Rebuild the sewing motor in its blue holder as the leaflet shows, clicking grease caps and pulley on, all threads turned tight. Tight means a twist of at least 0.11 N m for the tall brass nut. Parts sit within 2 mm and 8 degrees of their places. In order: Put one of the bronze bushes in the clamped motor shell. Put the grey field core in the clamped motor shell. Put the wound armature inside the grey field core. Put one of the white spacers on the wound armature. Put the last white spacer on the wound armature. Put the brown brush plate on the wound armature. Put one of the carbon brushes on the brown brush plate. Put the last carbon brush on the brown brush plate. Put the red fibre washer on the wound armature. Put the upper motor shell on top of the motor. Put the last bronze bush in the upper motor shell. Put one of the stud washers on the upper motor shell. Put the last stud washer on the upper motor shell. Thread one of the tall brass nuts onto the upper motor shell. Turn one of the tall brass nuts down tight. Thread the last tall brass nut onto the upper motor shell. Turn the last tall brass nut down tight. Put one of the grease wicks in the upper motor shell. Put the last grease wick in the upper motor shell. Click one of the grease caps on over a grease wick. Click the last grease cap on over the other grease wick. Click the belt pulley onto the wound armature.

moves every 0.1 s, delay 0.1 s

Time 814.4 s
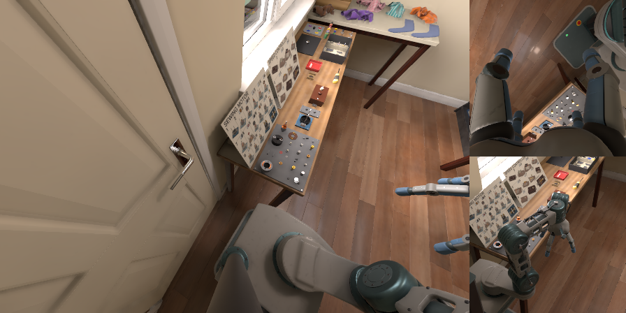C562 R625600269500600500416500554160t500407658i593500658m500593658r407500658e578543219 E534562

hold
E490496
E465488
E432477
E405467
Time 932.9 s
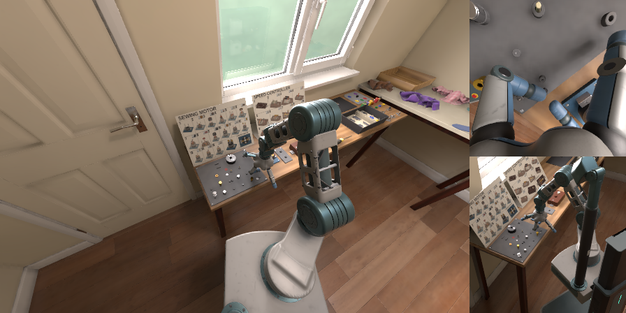C550 R532684383500599513584493554014t500483627i624500638m500516627r376500638e546561336 E499550

R500480496498497505500
R499485496499498504500
R499492497499499502500
hold
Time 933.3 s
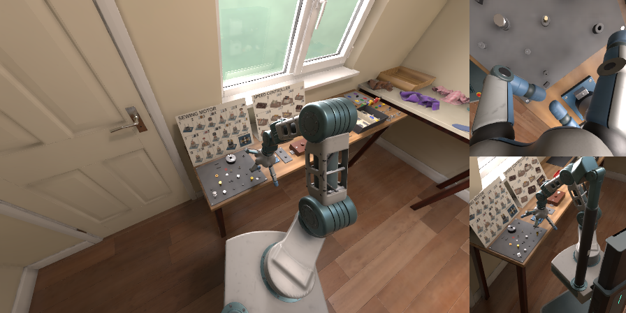C550 R531677381493599511582499557014t500483627i624500638m500516627r376500638e550557331 E499550

hold
hold
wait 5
R498508502501500501500
R496516504
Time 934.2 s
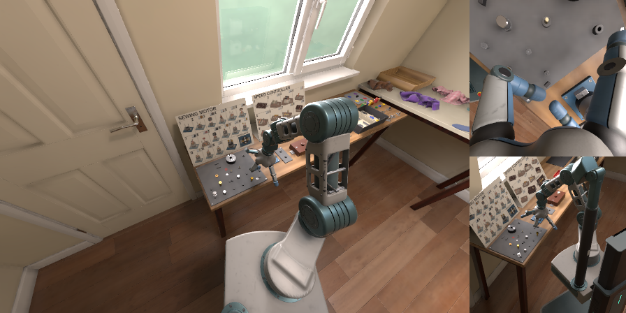C550 R531677381493599510582500557014t500483627i624500638m500516627r376500638e551557331 E499550

R497521504501500501500
R498520502
R500516500
R500511500
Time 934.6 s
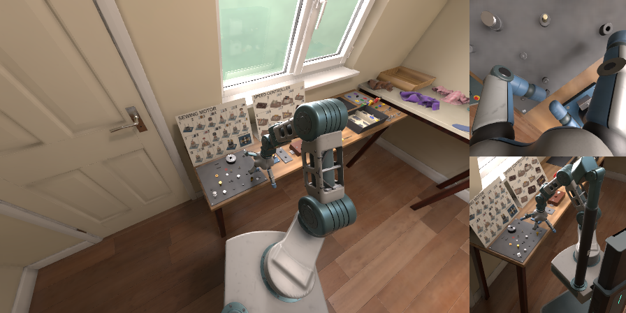C550 R530685382492599511582500557014t500483627i624500638m500516627r376500638e549561336 E499550

R500506500
hold
hold
hold
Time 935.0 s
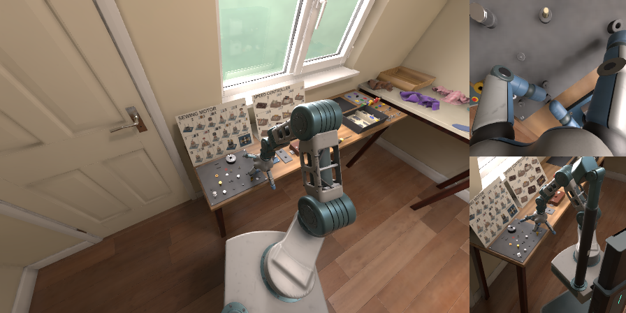C550 R530688382492599511582500557014t500483627i624500638m500516627r376500638e548563338 E499550

Rt500505500m500495500
hold
Rt500505500m500495500
Rt500505500m500495500
Rt500505500m500495500
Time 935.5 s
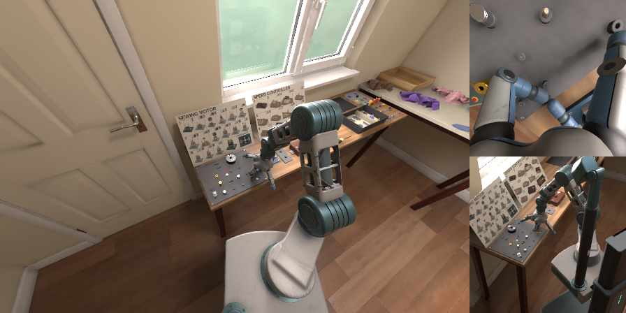C550 R530688382492599511582500557004t500489627i624500638m500511627r376500638e548563338 E499550

Rt500505500m500495500
Rt500500498m500499498r501500501
Rt500501497i496500504m500497496r505500505
Ri493500506r507500506
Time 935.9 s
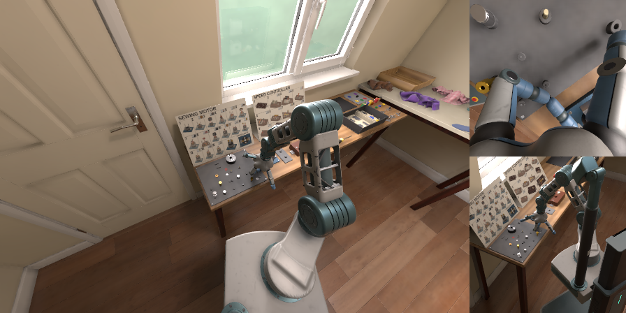C550 R530687382492599512582500557000t500491628i624500638m500510628r376500638e548563338 E499550

Rt500503498m500496497r507500506
Ri494500505r506500505
Ri493500505m500495497r507500505
Rt500504498i493500505m500494496r507500505
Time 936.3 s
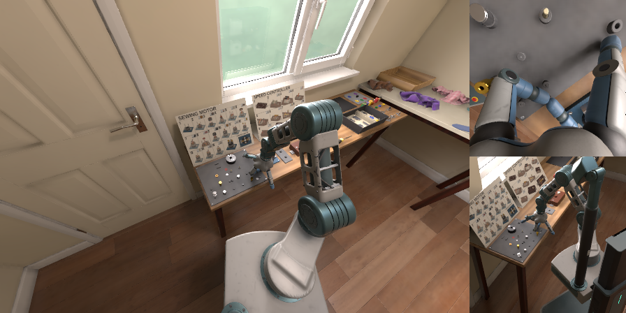C550 R530688382492599511582500557000t500491627i616500645m500510627r384500645e548563338 E499550

Ri502500498r498500498
Ri502500498r498500498
Ri503500498r497500498
Ri504500497r496500497
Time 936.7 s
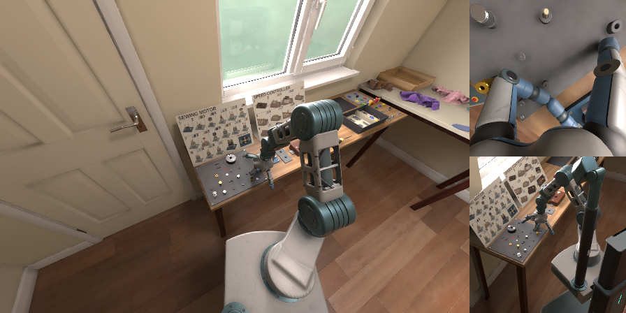C550 R530687382492599512582500557000t500491628i615500645m500510628r385500646e548563338 E499550

Ri504500497r496500497
Ri502500498r498500498
Ri502500498r498500498
hold
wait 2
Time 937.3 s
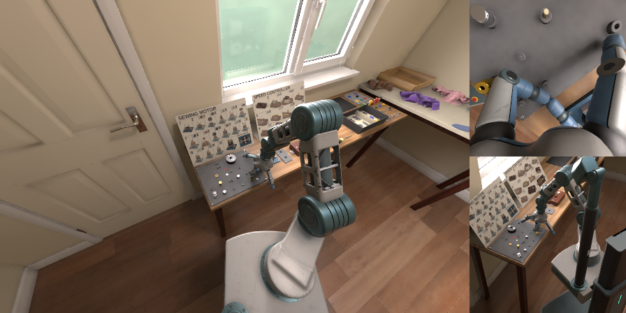C550 R530687382492599511582500557000t500491628i619500642m500510628r381500642e548563338 E499550

R500494500
R500487500
R500485500e505494489
R500488499
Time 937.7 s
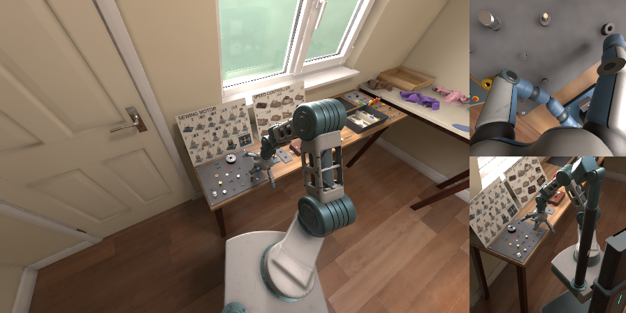C550 R530684382492599512582500557000t500491628i619500642m500510628r381500642e549561336 E499550

hold
R500498501
hold
hold
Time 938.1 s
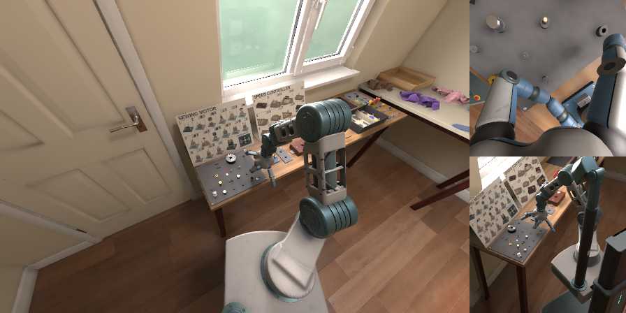C550 R530682382492599512582500557000t500491628i619500642m500510628r381500642e550560334 E499550

hold
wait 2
R502489499500495500500
R505479498499487499500
R510477497497473497500
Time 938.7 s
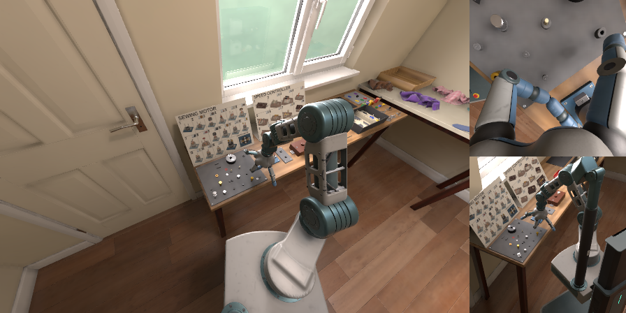C550 R531679382492599511579500561000t500491628i619500642m500510628r381500642e551559332 E499550

R514482496496461495500
R517488495496453493500
R517492494497450492500
R517496494498448492500
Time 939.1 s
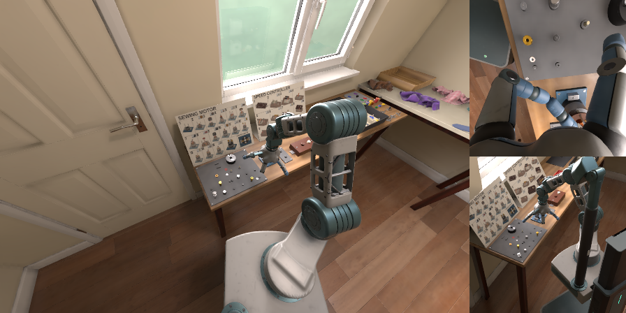C550 R537672380496600502531499595000t500491628i619500642m500509628r381500642e554557329 E499550

R517500494499448491500
R518503493501448491500
R517506493503449492500
R516512494504453494500
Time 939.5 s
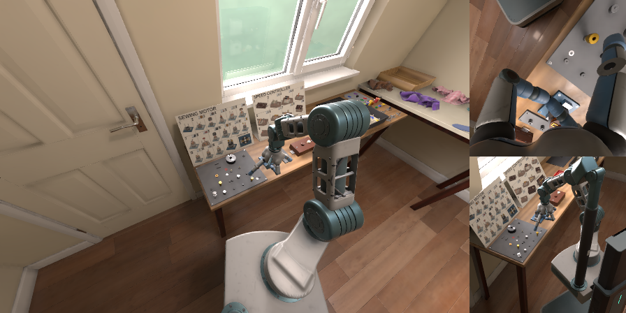C550 R545672377507600504456499590000t500491628i619500642m500509628r381500642e554556327 E499550

R514519494504460495500e505505495
R509527496503475496500
R504531498502489498500
R500527500
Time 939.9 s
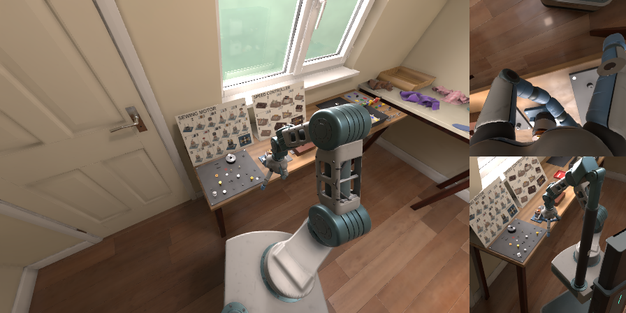C550 R550683376509599513418500558000t500491628i619500642m500509628r381500642e555560328 E499550

R500518500
R500508500
hold
hold
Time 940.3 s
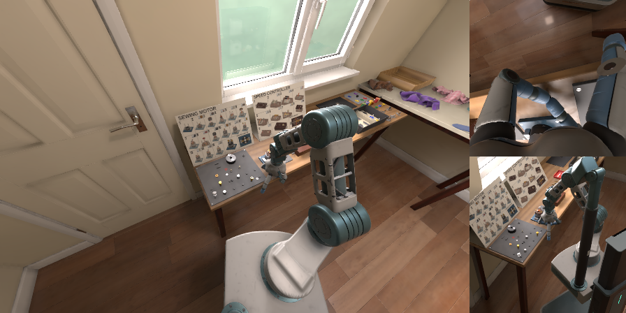C550 R549688376509599513418500558000t500491628i619500642m500509628r381500642e554562331 E499550

hold
R500501499
R500502499
R500503500
R500503500
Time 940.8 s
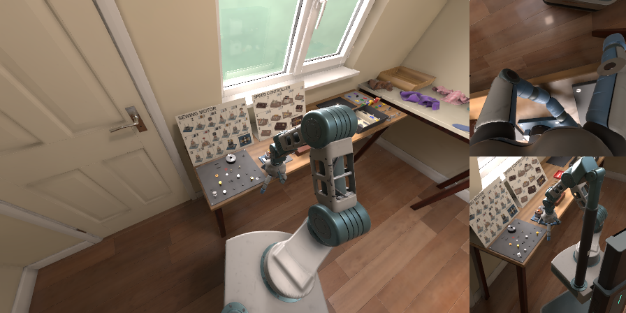C550 R550688376509599513418500558000t500491628i619500642m500509628r381500642e554562331 E499550

R500503500
R500502500
R500500500
hold
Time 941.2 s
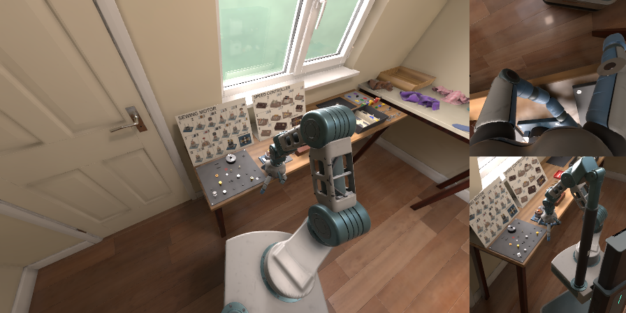C550 R550689376509599513419500558000t500491628i619500642m500509628r381500642e553563332 E499550

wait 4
Rt500503498i504500497m500495496r496500497
Rt500501499i501500499m500498498r499500499
Rt500499500i499500501m500501500r501500501
Rt500497500m500503500
Rt500494500m500506500
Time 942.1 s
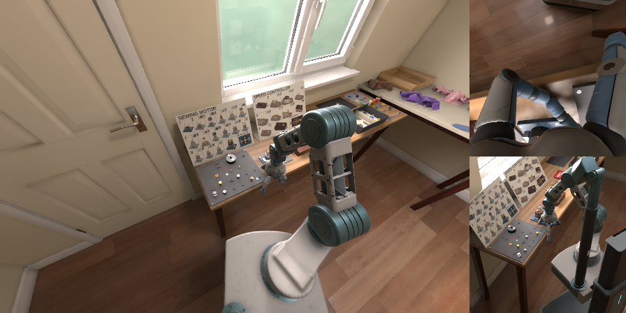C550 R549689376509599513418500558000t500491628i621500641m500510628r380500641e553563331 E499550

Rt500492500i501500499m500508500r498500499
Rt500494499i503500497r497500497
Ri504500497r497500497
Rm500501499r498500498
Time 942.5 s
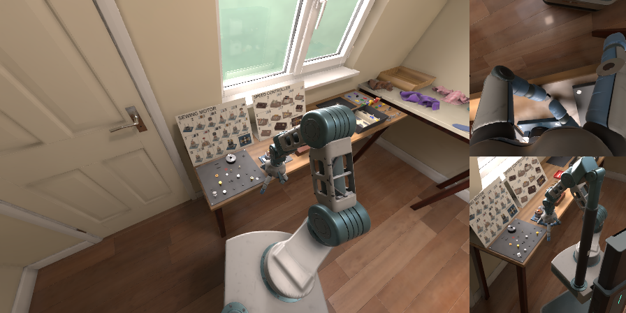C550 R550689376509599513418500558015t500483628i621500641m500517628r379500641e553563332 E499550

hold
Rr499500499
Rr499500499
hold
R500498500
R500489500500501500500
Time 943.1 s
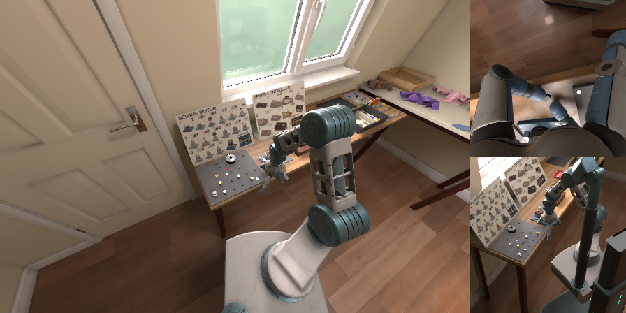C550 R550689376509599513418500558017t500482627i624500638m500518627r376500639e553563331 E499550

R501478500499504501500
R501470500497516503500
R501467500495529505500
R501474501494540507500
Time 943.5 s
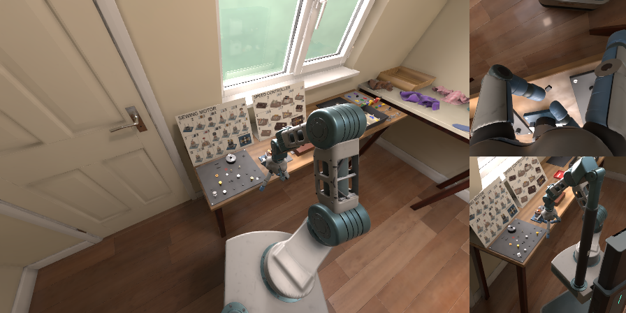C550 R550681376508599511425499566017t500482627i624500638m500518627r376500638e556559327 E499550

R501483500494548509500
R501491500496551511500
R502496499498551512500
R502501499500548511500
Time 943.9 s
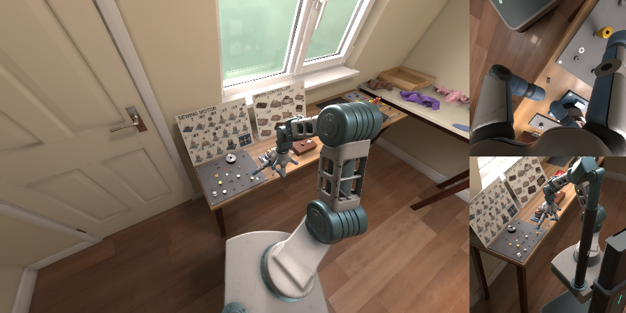C550 R550672375499600501481499598017t500482627i624500638m500518627r376500638e560556325 E499550

R501505499501544510500
R501511499502536509500
R501515499502527506500
R501516499502516504500e505506504
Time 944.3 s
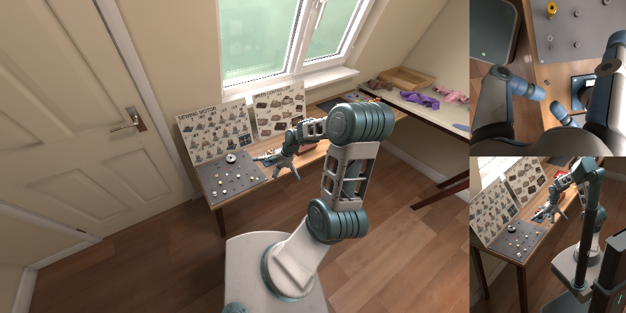C550 R550675375485599508549500587017t500482627i624500638m500518627r376500638e565556325 E499550

R500513500502507502500e504507504
R500508499
R500503500500501500500
hold
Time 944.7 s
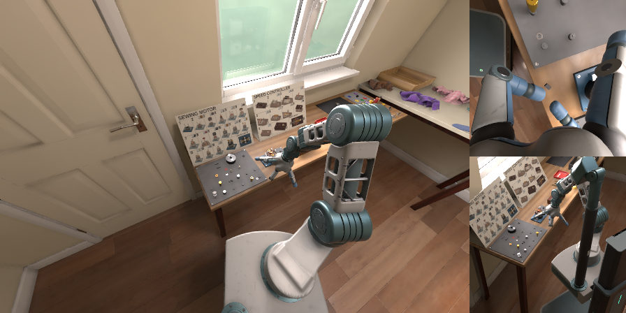C550 R550680375484598511558500582017t500482627i624500638m500518627r376500638e566557326 E499550

hold
hold
hold
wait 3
R497506503
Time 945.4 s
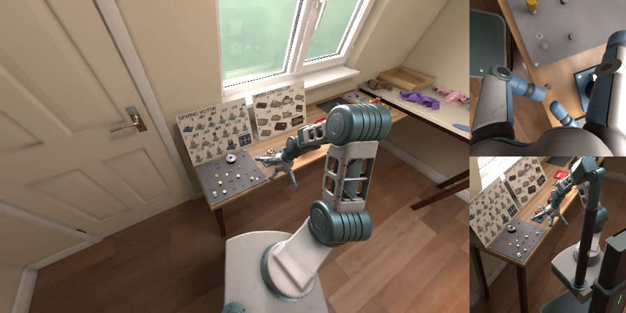C550 R550680375484598511558500581017t500482627i624500638m500518627r376500638e566558327 E499550

R494513506500501500500
R495518505
R498518502
R500514500
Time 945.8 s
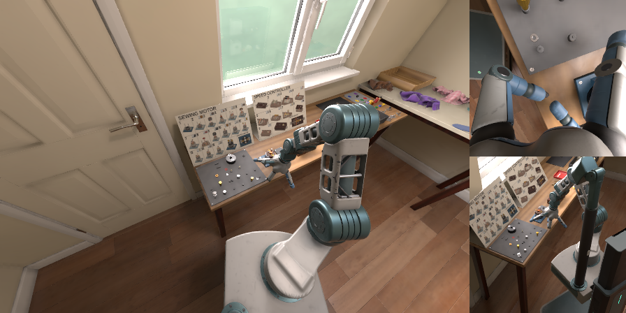C550 R548686377484598511559500581017t500482627i624500638m500518627r376500638e565560331 E499550

R500510500
R500505500
hold
hold
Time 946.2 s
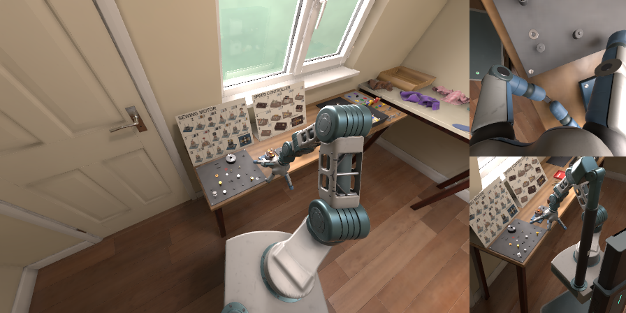C550 R548689377484598511559500581017t500482627i624500638m500518627r376500638e564563334 E499550

Rt500505500m500495500
hold
Rt500505500m500495500
Rt500505500m500495500
Rt500505500m500495500
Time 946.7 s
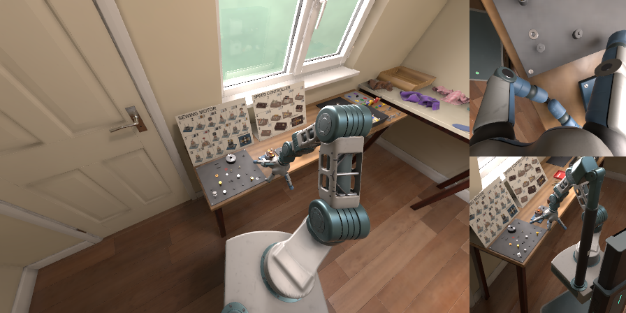C550 R548689377484598511559500581006t500487627i624500638m500513627r376500638e564563334 E499550

Rt500500499m500500499
Rt500501498i499500501m500498497r501500501
Rt500501497i496500503m500497496r504500503
Rt500502498i495500505r505500505
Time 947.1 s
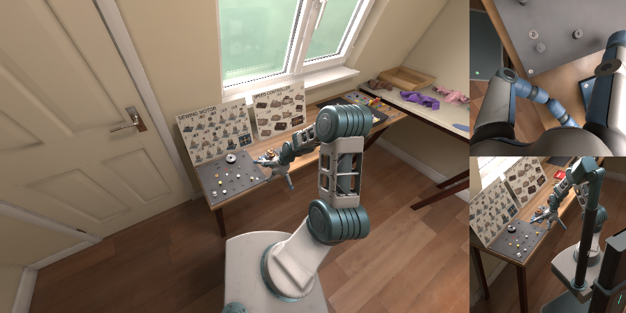C550 R548689377484598511559500581005t500488627i622500640m500512627r378500640e564563334 E499550

Ri493500506m500496497r507500506
Rt500502499i493500505m500497498r507500505
Ri495500504m500498499r505500504
Rt500501499i497500502r504500503
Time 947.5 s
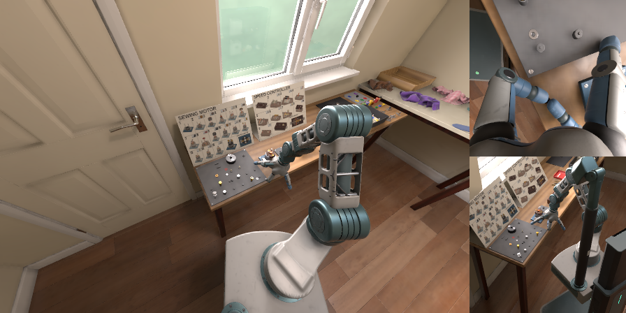C550 R548689377484598511559500581005t500488627i615500646m500512627r385500646e564563334 E499550

Ri496500503r505500503
Ri497500502m500497498r502500502
Rt500502499i505500496r498500498
Rr497500498
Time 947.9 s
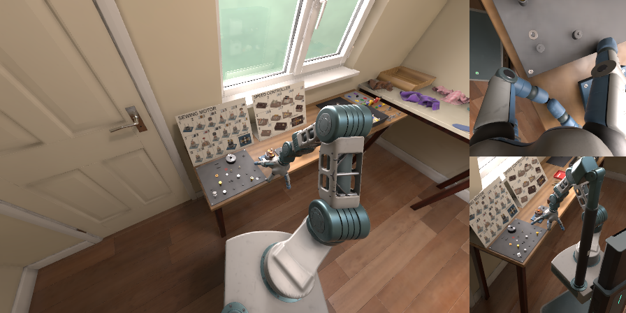C550 R548689377484598511559500581005t500488627i614500647m500512627r388500648e564563334 E499550

hold
Ri505500496r498500499
Ri505500496
Ri505500496r498500498
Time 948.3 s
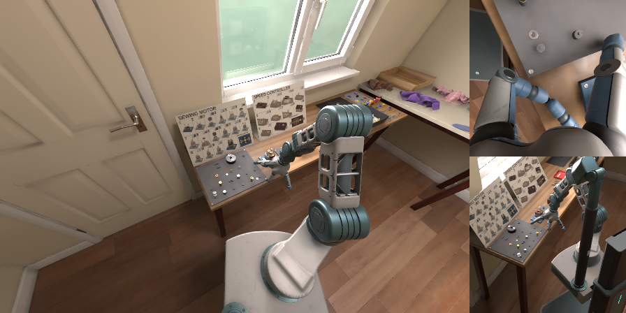C550 R548689377484598511559500581005t500488627i620500642m500512627r385500646e564563334 E499550

hold
hold
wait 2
R500495500501500501500
R500489500502500503500
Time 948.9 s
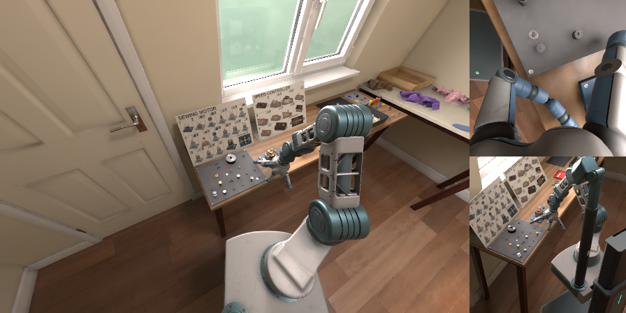C550 R548689377484598511559500581005t500488628i624500639m500512627r384500645e564563334 E499550

R500488500502500503500
R500491500502500503500
R500495500502500503500
R500498500503500503500
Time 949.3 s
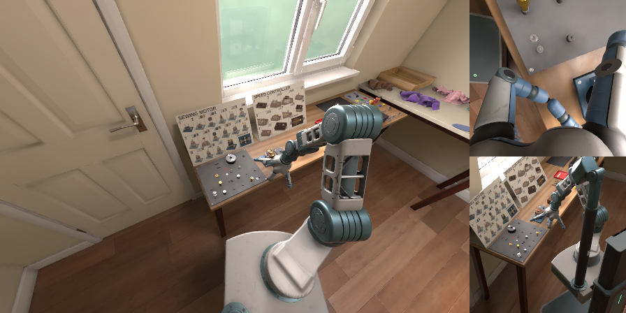C550 R548685377480597514559500581005t500488628i624500638m500512627r384500645e566560331 E499550

R500499500504500506500
R500500500506500509500
R500501500508500512500
R500501500510500514500
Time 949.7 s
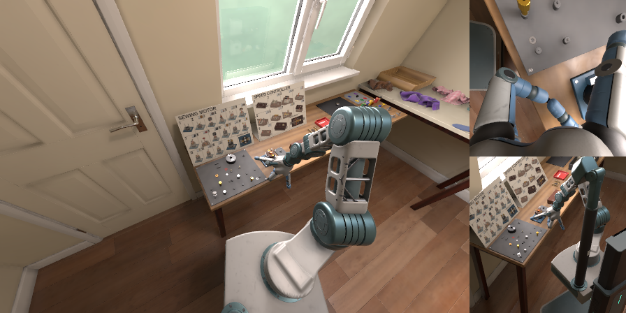C550 R548685377468592523559500581005t500488628i624500638m500512627r384500645e573562329 E499550

R500500500512500516500
R500499499513500518500
R500500500514500520500
R500500501515500521500
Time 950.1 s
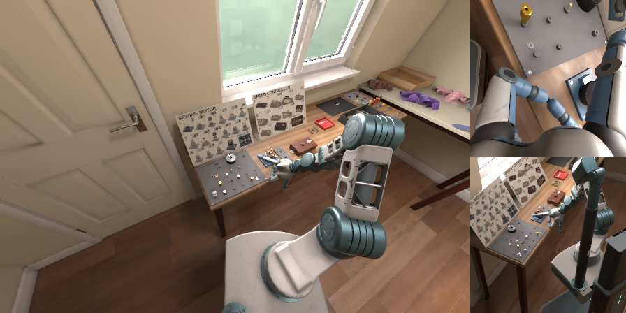C550 R547684378447576538559501581004t500488628i624500638m500512627r384500645e587570330 E499550

R501500500516500521500
R501500500516501521500
R501500500515501520500
R500500500515500519500
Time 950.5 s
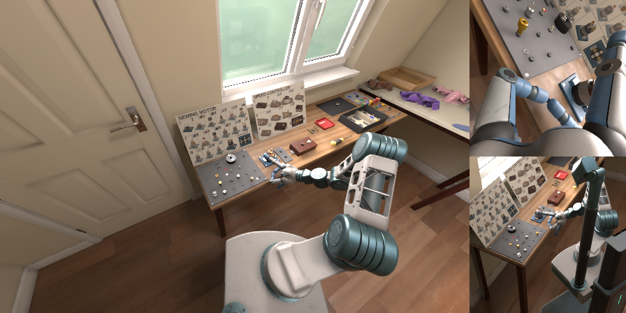C550 R546684378431552550559500581004t500488628i624500638m500512627r384500645e600584330 E499550

R500500499514500518500
R501500499512500516500
R501500499510500514500
R500501499508500511500
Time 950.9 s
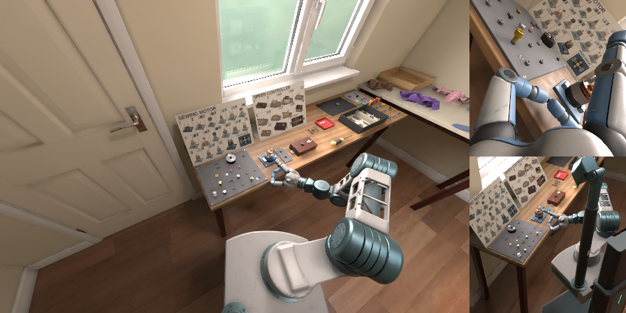C550 R546683378422524557559500581004t500488628i624500638m500512627r384500645e610607329 E499550

R499501499505500507500
R499501500503500504500
R499503500502500503500
R500506500
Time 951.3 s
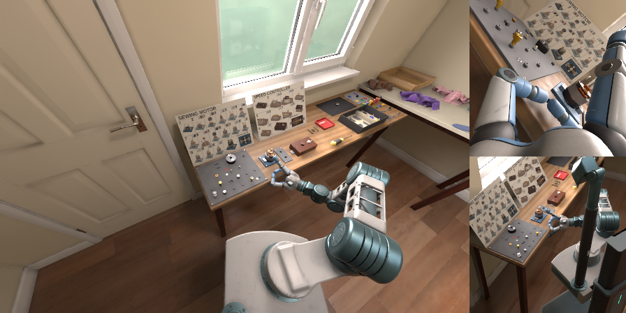C550 R546683378420513558559500581004t500488628i624500638m500512627r384500645e612618328 E499550

hold
hold
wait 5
R500501500
hold
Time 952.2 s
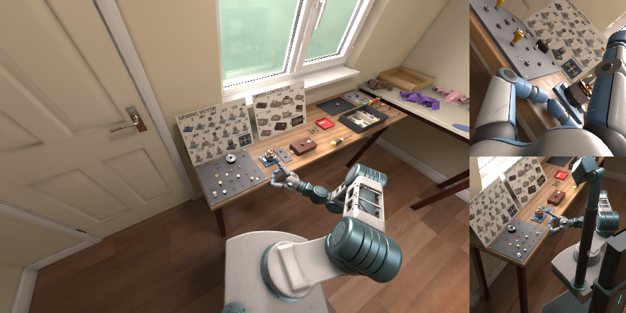C550 R546684378420512559559500581004t500488628i624500638m500512627r384500645e613621328 E499550

R500502500
R500502500
R500502500
R500502499
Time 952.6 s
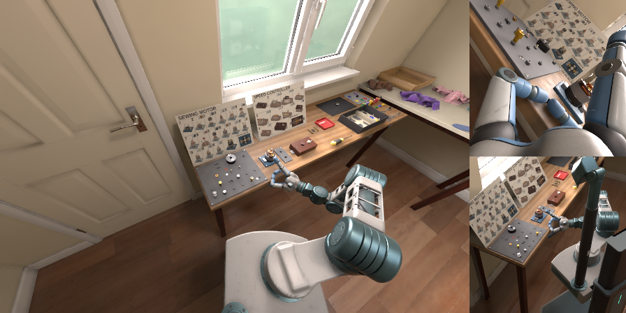C550 R546685378420512559559500581004t500488628i624500638m500512627r384500645e613622328 E499550

R500502499
R500502500
R500502500
R500500500
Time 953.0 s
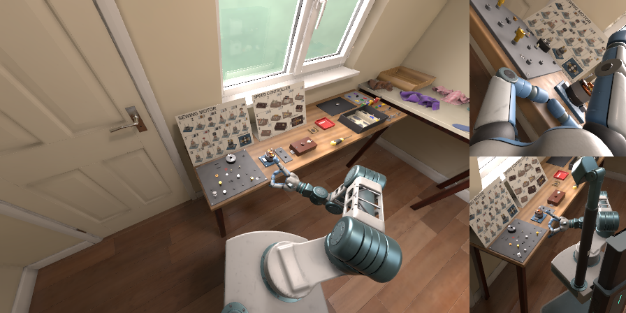C550 R546685378420511559559500581005t500488628i624500638m500512627r384500645e613622328 E499550

hold
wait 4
Ri501500499r498500499
Rt500501499m500499499r499500499
Rt500499500i499500500m500501500r501500500
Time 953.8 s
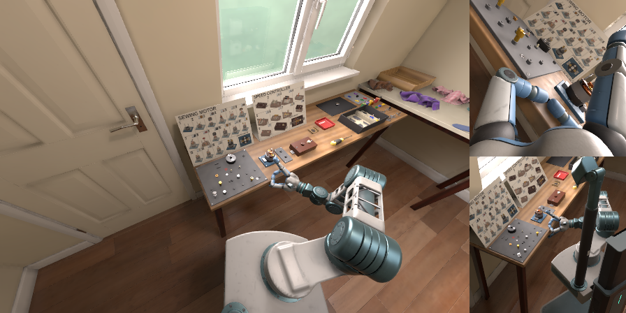C550 R546685378420512559559500581005t500488628i624500638m500512628r383500644e613622328 E499550

Rt500497500i499500500m500503500r501500501
Rt500495500m500505500
Rt500492500i500500501m500509500r497500498
Ri499500502m500509500r495500496
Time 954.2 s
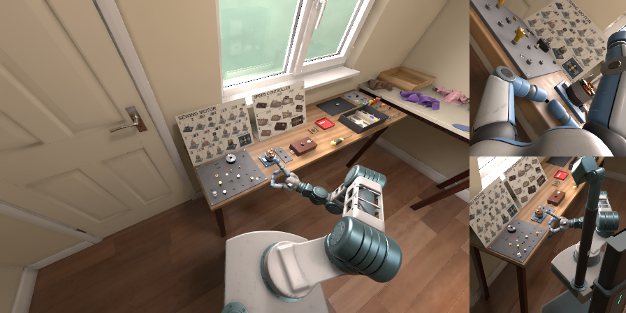C550 R546685378420512559559500581012t500484628i623500638m500515627r383500645e613622328 E499550

Ri501500500m500507500r494500495
Rm500505500
Rr497500497
Rt500501499m500500499
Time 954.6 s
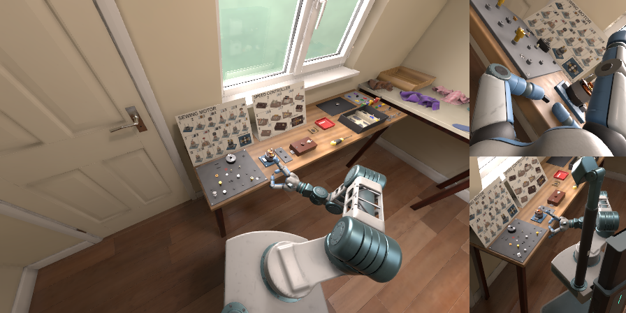C550 R546685378420512559559500581026t500479628i624500638m500524627r377500639e613622328 E499550

Rt500502498i498500502m500495497r501500500
Rt500503498i494500505m500493497r505500505
Rt500503498i493500506m500494497r507500506
Rt500498501i501500499m500500502r497500497
Rt500497502i505500496r495500495
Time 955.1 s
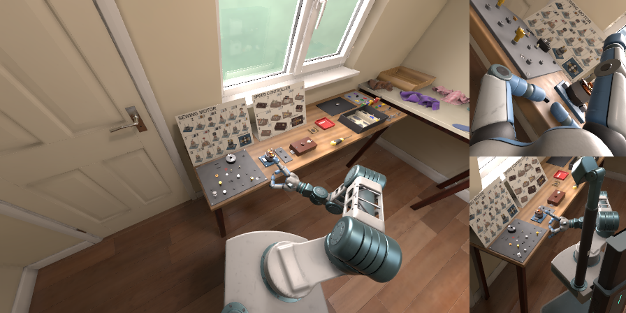C550 R546685378420512559559500581017t500482625i618500643m500518624r382500643e613622328 E499550

R500498500
R500496500500500499500
R500493500
R500490500
